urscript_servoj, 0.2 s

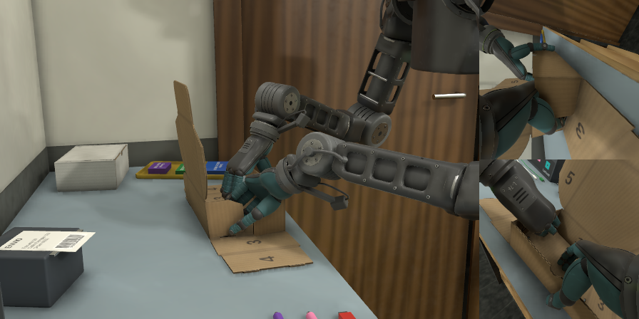R joints 11 16 -43 114 15 -82 15, 407 -4 23, -14 -6 -99, 81 57 -15, 62, tips 15 8 124, 21 88 125, 4 82 125, -12 79 122. L joints -11 37 -32 124 4 -39 -36, 439 137 20, 69 22 -69, -30 95 0, 0, tips 14 -41 123, 21 -54 124, 5 -54 124, -12 -54 122. Torso joints 419. Base. Camera 366 1053 349, 6 -97 -21, -100 -6 -2
servoj([0.2004, 0.2728, -0.7546, 1.9842, 0.2605, -1.4356, 0.2532]) # right
rq_move(90) # right
set_thumb([0.015, 0.008, 0.124]) # right
set_index([0.021, 0.088, 0.125]) # right
set_middle([0.004, 0.082, 0.125]) # right
set_ring([-0.012, 0.079, 0.122]) # right
servoj([-0.1876, 0.6408, -0.5553, 2.1688, 0.0691, -0.6835, -0.6365]) # left
rq_move(255) # left
set_thumb([0.014, -0.041, 0.123]) # left
set_index([0.021, -0.054, 0.124]) # left
set_middle([0.005, -0.054, 0.124]) # left
set_ring([-0.012, -0.054, 0.122]) # left
set_torso([0.419])
set_base([0.000, 0.000, 0.0000])

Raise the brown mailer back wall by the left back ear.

servoj([0.2257, 0.2766, -0.7482, 2.0325, 0.3042, -1.5388, 0.2334]) # right
rq_move(15) # right
set_thumb([0.015, -0.009, 0.124]) # right
set_index([0.021, 0.102, 0.125]) # right
set_middle([0.004, 0.101, 0.126]) # right
set_ring([-0.012, 0.100, 0.122]) # right
servoj([-0.2067, 0.6322, -0.5549, 2.1508, 0.0354, -0.6580, -0.6360]) # left
set_thumb([0.017, -0.056, 0.117]) # left
set_index([0.020, -0.046, 0.121]) # left
set_middle([0.004, -0.052, 0.122]) # left
set_ring([-0.012, -0.050, 0.121]) # left
set_torso([0.418])
set_base([0.000, 0.000, -0.0001])
